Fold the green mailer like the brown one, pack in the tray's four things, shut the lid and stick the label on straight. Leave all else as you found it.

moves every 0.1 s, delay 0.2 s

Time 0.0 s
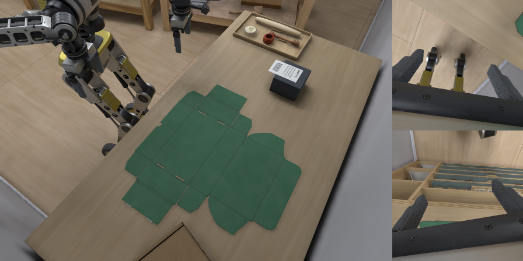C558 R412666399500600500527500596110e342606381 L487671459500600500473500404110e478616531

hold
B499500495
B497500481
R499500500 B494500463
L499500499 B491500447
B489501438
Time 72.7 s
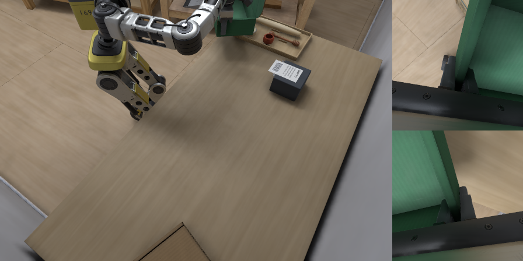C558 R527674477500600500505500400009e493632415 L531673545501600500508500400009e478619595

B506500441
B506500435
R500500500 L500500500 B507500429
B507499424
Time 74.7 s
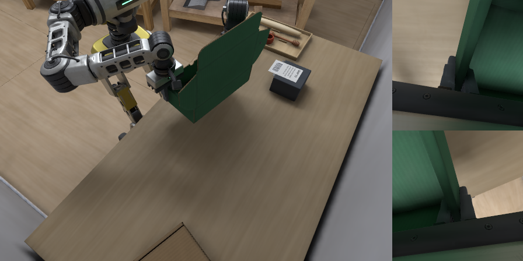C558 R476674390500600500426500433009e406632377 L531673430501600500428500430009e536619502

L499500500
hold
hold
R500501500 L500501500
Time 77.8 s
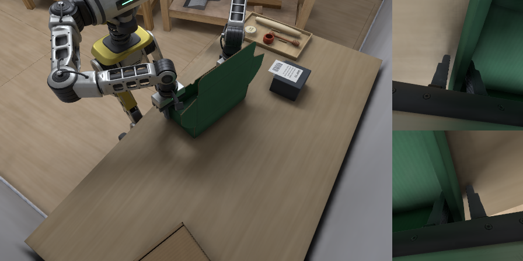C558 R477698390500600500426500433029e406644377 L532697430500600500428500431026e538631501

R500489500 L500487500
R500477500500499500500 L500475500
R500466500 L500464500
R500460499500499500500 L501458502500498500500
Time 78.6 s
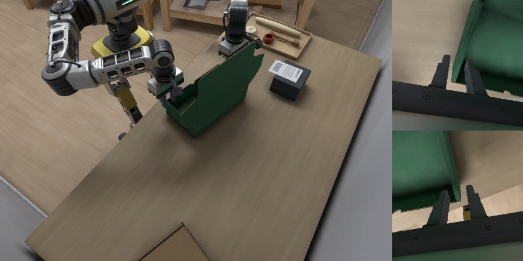C558 R476678388500600500429500429029e406636377 L534676433501600499433501426026e538623504

R476482476500474501500e477490497 L530492541500472498500e505494539
R477484478500475500500e476485499 L530492541501471498500
R481488483500480500500 L529492541501471498500
R487492488500486500500 L529492541500471498500
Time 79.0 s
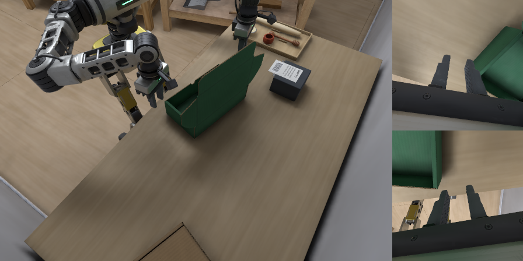C558 R467668380500600500456500410029e398631376 L545670449504600501466502406026e540619518

R494496494 L530492541500471498500
R498499498500498500500 L530491540501471498500
L530492540501471498500
L529492541501471498500e496500526
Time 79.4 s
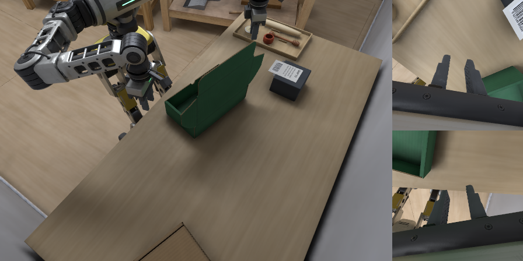C558 R462664376500600500472500404029e392628376 L558666466506600503508502400026e540620533

L529492542500471498500
R500500500 L529491541500472498500
L529492540501472498500
L527492537501473498500
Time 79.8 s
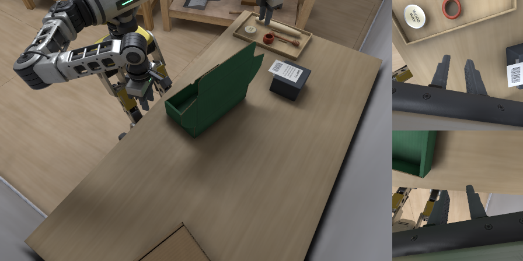C558 R462665375500600500473500404029e392628375 L570663484506600505549502413026e538620545

L522494530500479499500
L515496521500486499500
L508498510500493499500
L502499503
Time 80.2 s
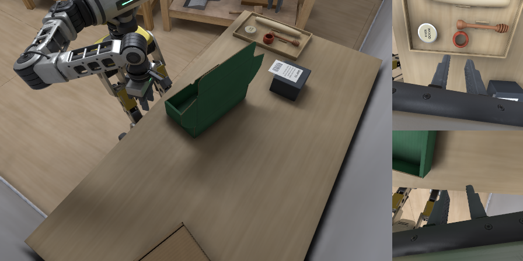C558 R462665375500600500473500404029e392628375 L580660498505600508576501435026e537622551

hold
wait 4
L499499500
hold
hold
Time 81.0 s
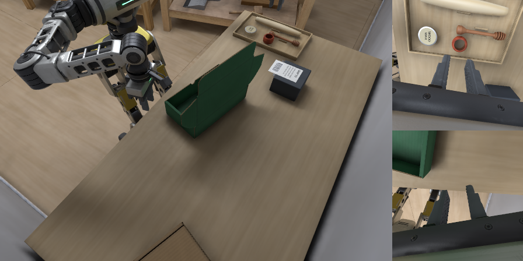C558 R462665375500600500473500404029e392628375 L581659500506599508579500438026e536622552

hold
L499503501501505500540
L496506503501511499540
L494510506500517498540
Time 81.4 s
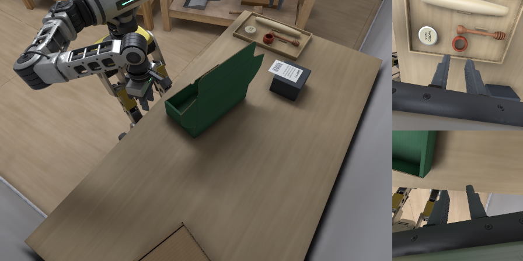C558 R462665375500600500473500404029e392628375 L581659500506599508579500438026e536622552

L492511508500522497511
L491513509500526497500
L491513509500527497500
L491513508500526497500
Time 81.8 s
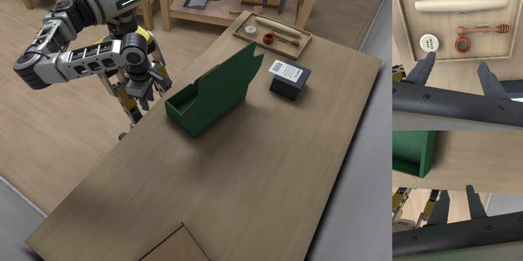C558 R462665375500600500473500404029e392628375 L579663502510599507562499422073e535626557

L491513508500526497500
L490514508501526497500
L490514509501526497500
L490513509500526498500
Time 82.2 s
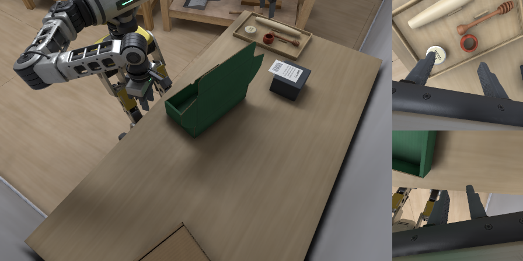C558 R462665375500600500473500404029e392628375 L575668506517599502527497404073e531631566

L491513508500526498500
L491514508500527497500
L490514508501527497500
L490512508501526497500
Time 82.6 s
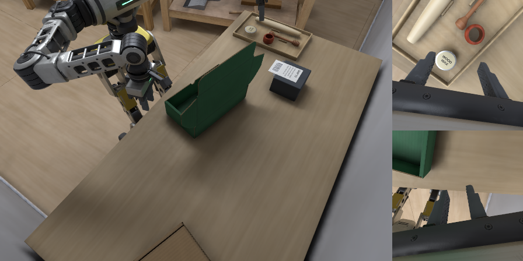C558 R462665375500600500473500404029e392628375 L571673509520598496493497400073e526636574

L490512507500524497500e485513513
L492510506500519498500e488513510
L495507504500513499500e492508507
L497503502500507500500
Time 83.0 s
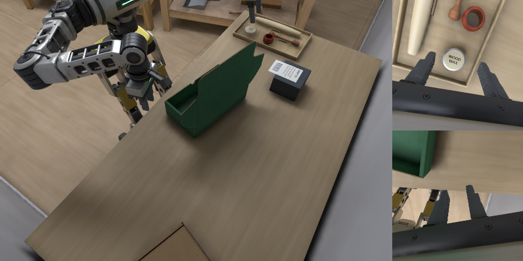C558 R462665375500600500473500404029e392628375 L566680513522597488452499412073e519641581

hold
L500500500
hold
L501501500
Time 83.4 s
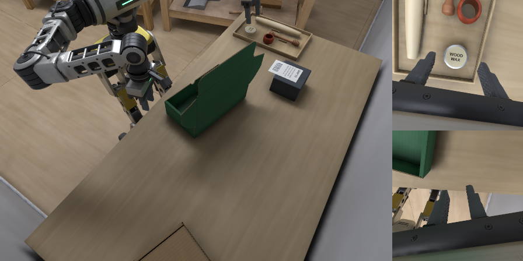C558 R462665375500600500473500404029e392628375 L565682514521597485441500419073e517644582

L500508500
L500517500
L499524501
L499526501
L500524501
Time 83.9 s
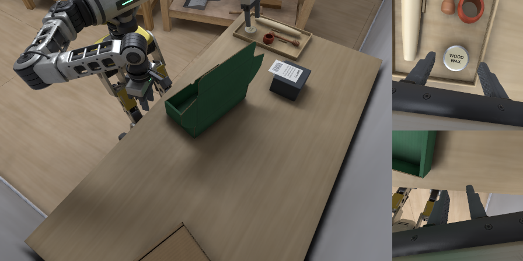C558 R462665375500600500473500404029e392628375 L565685514521597485442500419073e517644583

L500521500
L500518500
L500514500
L500507500
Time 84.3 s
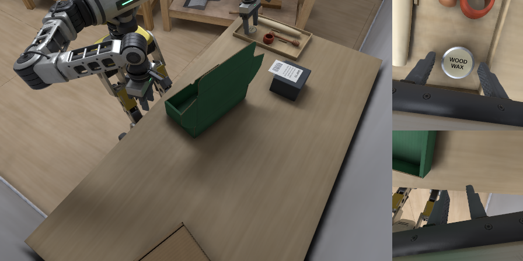C558 R462665375500600500473500404029e392628375 L565696514521597485442500419073e515644584

L500502500
hold
hold
L500500500500501499460
L500500500500501499460
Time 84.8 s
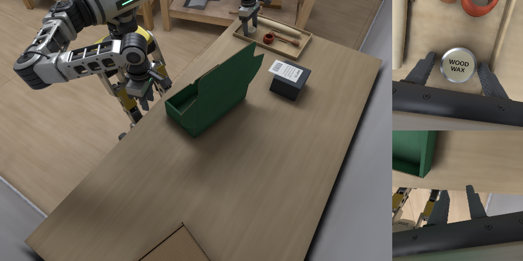C558 R462665375500600500473500404029e392628375 L565699514521597485442500419073e515644584

L500500500500500500460
L500500500500500500490
L500500499500500500490
L500500500500500500490
L500500500
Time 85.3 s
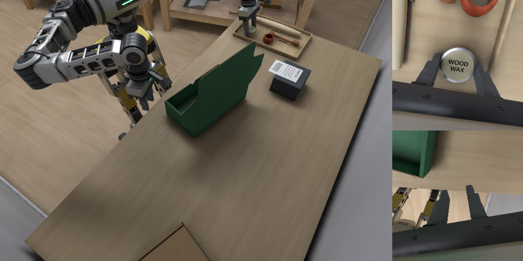C558 R462665375500600500473500404029e392628375 L565699514521597485441500419054e515644584

hold
hold
L500489500
L500477500
L499465500e502503497
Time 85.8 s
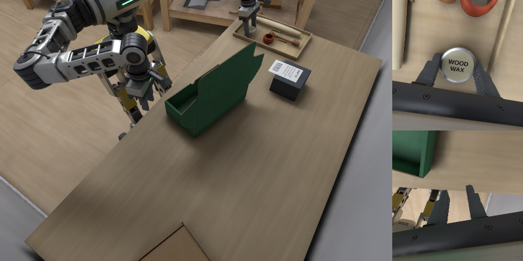C558 R462665375500600500473500404029e392628375 L565699514521597485441500419054e515644584

L499456498
L496452488
L492456476500501500500
L487471460500502500500
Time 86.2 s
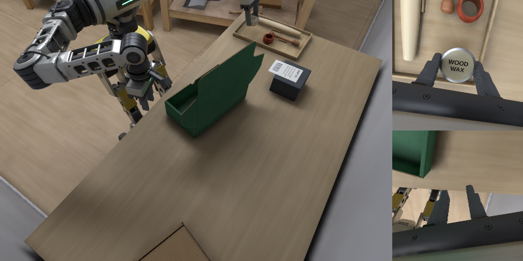C558 R462665375500600500473500404029e392628375 L564683513521596485441500419054e516644583

L484488448500503500500
L481498443500503500500
L481500442500503500500
L481499442500503501500e523473454
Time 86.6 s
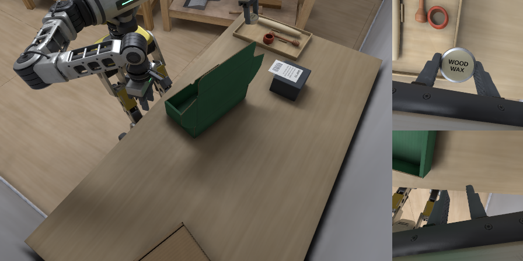C558 R462665375500600500473500404029e392628375 L559672495521597484439501421054e526636573

L481499442499503501500e519474451
L481499443499503500500e515478449
L481500443500503500500e511480446
L482499442500503500500
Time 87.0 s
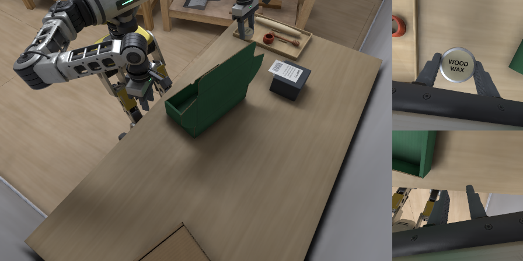C558 R462665375500600500473500404029e392628375 L552672473520597484436500423054e536625554

L481499442499503500500
L481499442499503499500
L481500443499503500500
L481499443499503500500
